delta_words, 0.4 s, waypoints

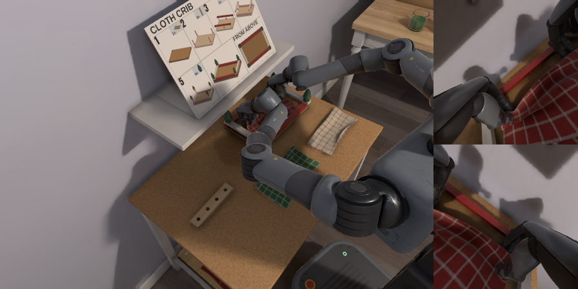R 178 1020 1096, 6 100 -5, -71 8 70, 34, tips 17 22 124, 26 73 125, 6 71 124, -13 40 67. L 46 1017 953, -1 100 -2, 71 -1 -70, 0, tips 16 -35 125, 24 -51 125, 6 -51 126, -14 -43 57. Base. Camera 1058, -7 77 63, 100 9 0

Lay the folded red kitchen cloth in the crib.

R right 1 down 4 near 1 tipaway 0 close 12t500506500i500494500m500494500r500500500 L left 1 down 2 away 1 tipaway 0t502481494i499508497m500510495r500500499 B500500500
